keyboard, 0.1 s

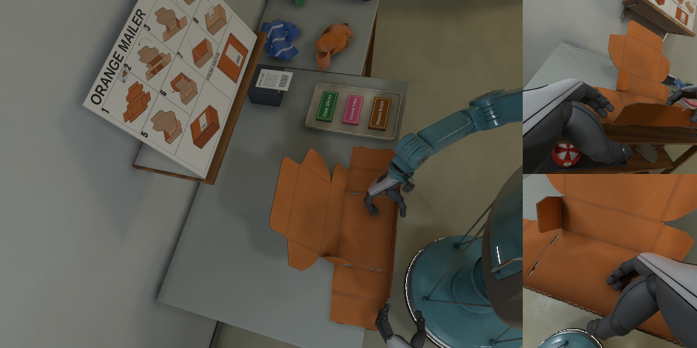R 162 1090 355, 23 80 -55, -86 43 26, 65, tips 15 6 124, 21 87 125, 4 86 125. L 160 1084 84, 17 43 89, 98 0 -19, 60, tips 15 -9 125, 21 -84 126, 4 -84 126. Base. Camera 1906, -17 89 41, 98 18 0

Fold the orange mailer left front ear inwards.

R> z13 L> d10 w8
